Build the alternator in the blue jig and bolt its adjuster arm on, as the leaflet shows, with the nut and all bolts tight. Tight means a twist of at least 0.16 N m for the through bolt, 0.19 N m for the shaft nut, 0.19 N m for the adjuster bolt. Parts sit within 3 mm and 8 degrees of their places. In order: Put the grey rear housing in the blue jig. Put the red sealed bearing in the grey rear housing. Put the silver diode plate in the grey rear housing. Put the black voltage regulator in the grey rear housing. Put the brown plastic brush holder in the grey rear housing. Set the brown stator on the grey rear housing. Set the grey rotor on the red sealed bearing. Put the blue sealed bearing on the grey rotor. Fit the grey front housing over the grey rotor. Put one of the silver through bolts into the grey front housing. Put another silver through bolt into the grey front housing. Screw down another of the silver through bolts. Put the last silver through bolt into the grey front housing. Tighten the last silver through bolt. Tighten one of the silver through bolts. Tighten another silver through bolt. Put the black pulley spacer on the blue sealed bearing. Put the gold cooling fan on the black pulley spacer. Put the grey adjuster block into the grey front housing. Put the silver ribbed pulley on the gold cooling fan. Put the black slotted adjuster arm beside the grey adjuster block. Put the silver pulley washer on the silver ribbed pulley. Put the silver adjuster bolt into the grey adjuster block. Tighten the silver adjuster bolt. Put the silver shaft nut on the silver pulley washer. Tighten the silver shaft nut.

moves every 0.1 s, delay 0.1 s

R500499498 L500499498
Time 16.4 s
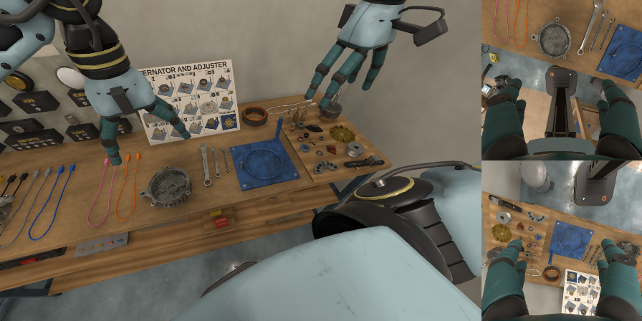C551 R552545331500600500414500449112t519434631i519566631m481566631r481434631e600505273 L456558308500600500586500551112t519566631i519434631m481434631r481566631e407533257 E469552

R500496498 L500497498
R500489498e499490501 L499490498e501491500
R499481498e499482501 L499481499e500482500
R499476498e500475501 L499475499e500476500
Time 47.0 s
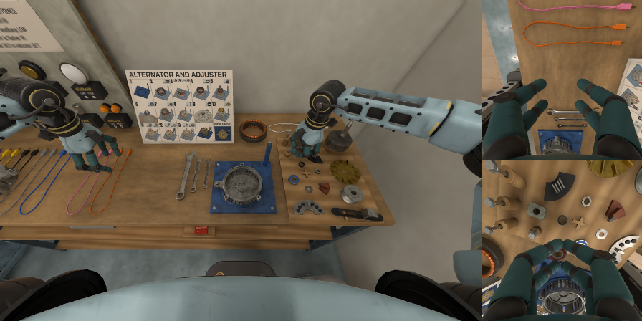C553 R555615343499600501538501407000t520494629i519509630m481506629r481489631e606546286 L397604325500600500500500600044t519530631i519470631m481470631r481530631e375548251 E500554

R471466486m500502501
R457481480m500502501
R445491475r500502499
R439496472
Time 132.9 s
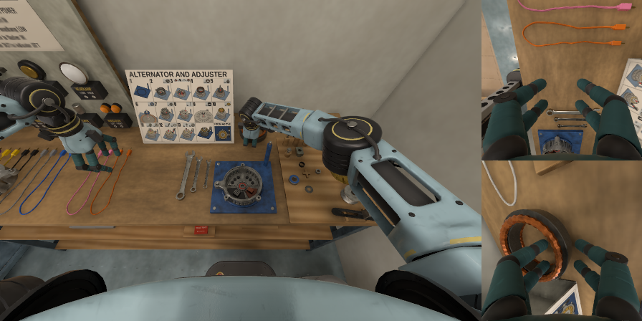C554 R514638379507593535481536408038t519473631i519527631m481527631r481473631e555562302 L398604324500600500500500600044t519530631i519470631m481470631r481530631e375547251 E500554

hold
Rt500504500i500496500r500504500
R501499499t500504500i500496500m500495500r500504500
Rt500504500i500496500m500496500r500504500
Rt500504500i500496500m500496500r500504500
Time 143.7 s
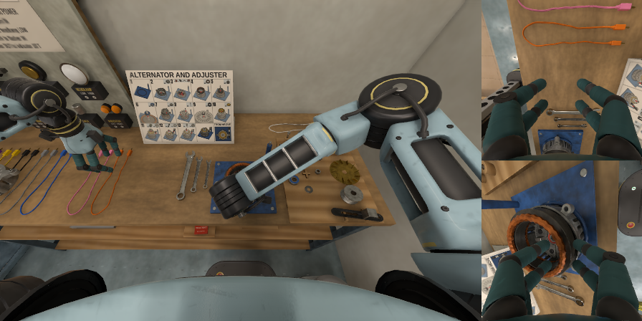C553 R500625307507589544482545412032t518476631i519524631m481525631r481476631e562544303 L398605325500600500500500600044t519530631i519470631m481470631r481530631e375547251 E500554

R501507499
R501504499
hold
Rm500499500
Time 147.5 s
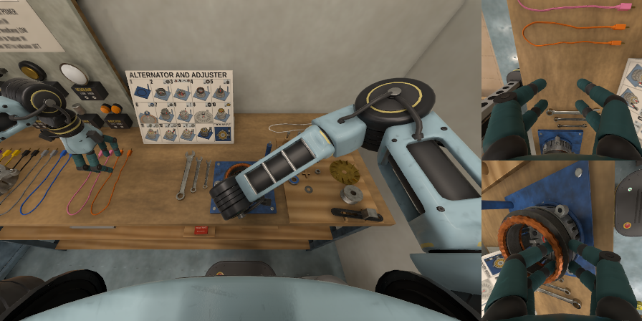C554 R500628306507590542482543411016t518484629i519516629m481516629r481485630e562545303 L398605325500600500500500600044t519530631i519470631m481470631r481530631e375547251 E500554

Rt500499499i500505500m500505500r500498499
Ri500504500m500503500
hold
Rm500500501
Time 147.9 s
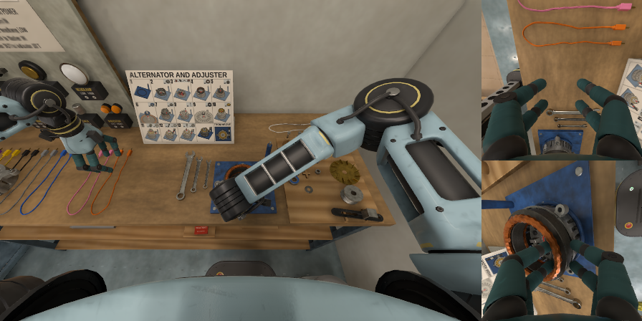C554 R500628306507590543482544412023t518481629i519520629m481520629r481481630e562545303 L398605325500600500500500600044t519530631i519470631m481470631r481530631e375547251 E500554

Rm500499500r500502499
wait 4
R501497498r500503499
R501493498
R501485498t501502499
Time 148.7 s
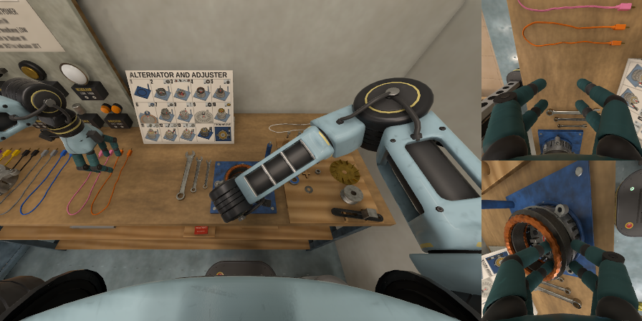C554 R500627305507590544482544412023t518481629i519521629m481519629r481481630e562545303 L398605325500600500500500600044t519530631i519470631m481470631r481530631e375547251 E500554

R501476499
R501472499r500502500
R502476499t500498501i500501501m500502501r500496501
R501483499t500496502i500502501m500503501r500494501
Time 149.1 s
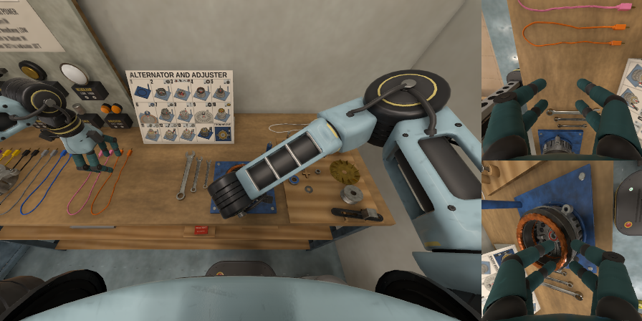C553 R500620305507590544482544412022t518483628i519521629m481519629r481483629e563542303 L398605325500600500500500600044t519530631i519470631m481470631r481530631e375547251 E500554

Rt500495503i500503502m500504502r500494502
Rt500496502i500502501
Rt500497501r500497501
Ri500501500
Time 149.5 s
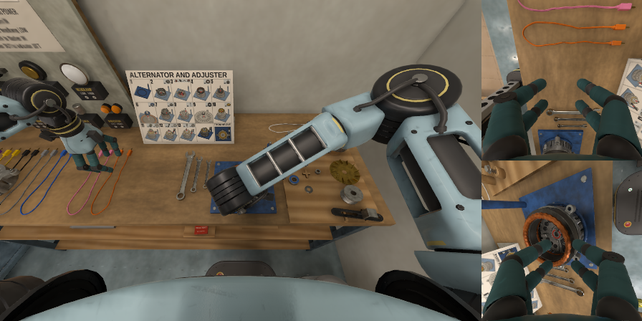C553 R500617305507590544482544412031t518476631i519524631m481524631r481476631e564540303 L398605325500600500500500600044t519530631i519470631m481470631r481530631e375547251 E500554

Rm500501500
hold
hold
R501500500
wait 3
R504500499498502501500t500498500i500502500m500502500r500498500
R506500498496504501500
R511500497492509502500
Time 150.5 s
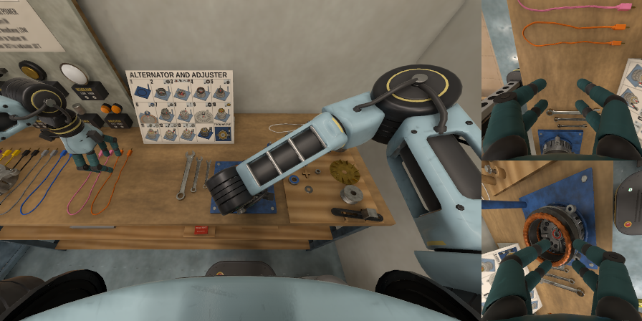C553 R500617306507590543481544412032t518476631i519524631m481524631r481476631e565540303 L398605325500600500500500600044t519530631i519470631m481470631r481530631e375547251 E500554

R515500496488513503500
R519500495484518504500
R521499493481521505500e528506495
R520497492479523506500
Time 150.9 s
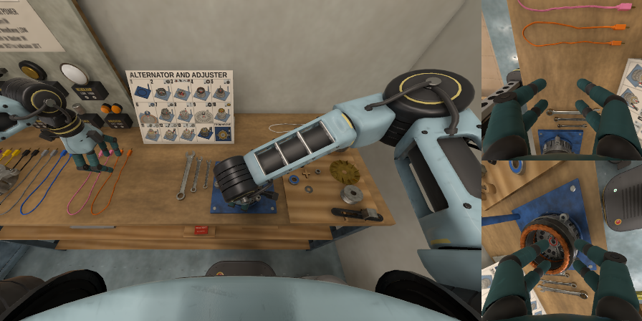C553 R505618304510595528466530411035t518474631i519526631m481526631r481474631e573542302 L398605325500600500500500600044t519530631i519470631m481470631r481530631e375548251 E500554

R518495491479524507500
R516492490479524508500
R514491490479525508500
R511490491480525509500
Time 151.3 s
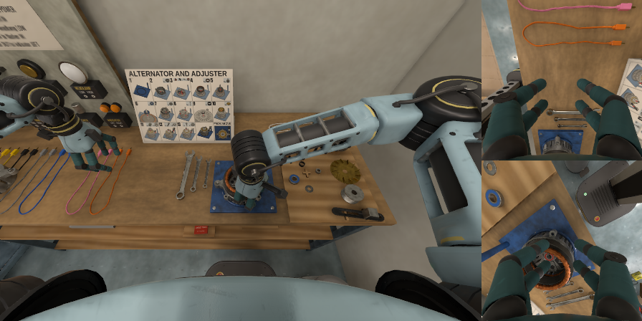C553 R510615301507600506444509418035t518474631i519526631m481526631r481474631e581543300 L398604325500600500500500600044t519530631i519470631m481470631r481530631e375547251 E500554

R509489493480526509500
R508489494480526510500
R506490496480526510500
R505490498481527511500
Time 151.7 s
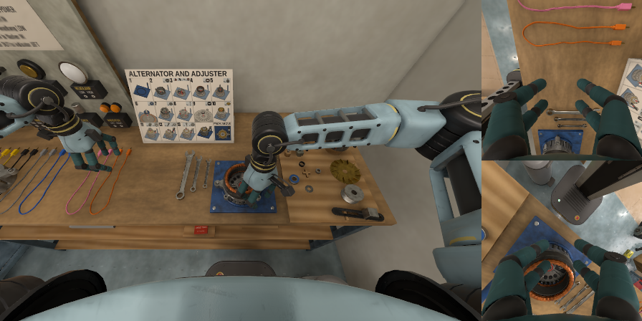C553 R513612298494598483423485438035t518474631i519526631m481526631r481474631e591547296 L398604325500600500500500600044t519530631i519470631m481470631r481530631e375547251 E500554

R504490501482527511500
R504489503482527511500
R504488506483528512500
R504487509483528512500
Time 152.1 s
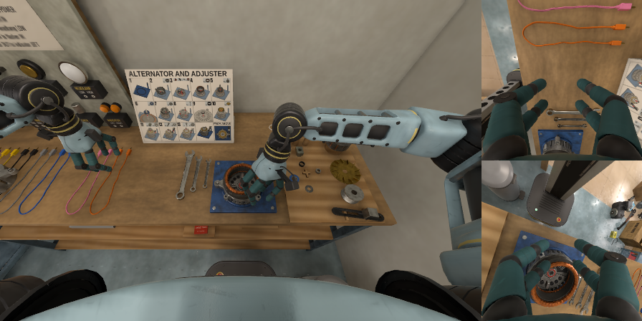C553 R514608298475591467412465469035t518474631i519526631m481526631r481474631e600551291 L397604325500600500500500600044t519530631i519470631m481470631r481530631e375547251 E500554

R505486513483529512500
R506485516484529512500
R507484519484529513500
R509483521485529513500
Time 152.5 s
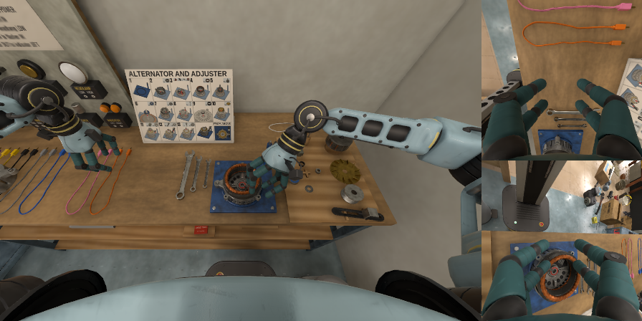C553 R514603302451579463414450507035t518474631i519526631m481526631r481474631e607554284 L397604325500600500500500600044t519530631i519470631m481470631r481530631e375547251 E500554

R512483524485529513500
R515482527486530513500
R518482529486530513500
R522482532486530513500
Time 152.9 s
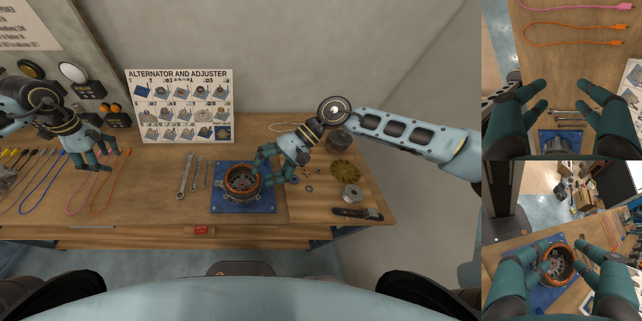C553 R518597311427563473433443547035t518474631i519526631m481526631r481474631e616556274 L397604325500600500500500600044t519530631i519470631m481470631r481530631e375547251 E500554

R525483533486531514500
R530483535487531514500
R534484535488531514500e514496474
R539485536488531513500
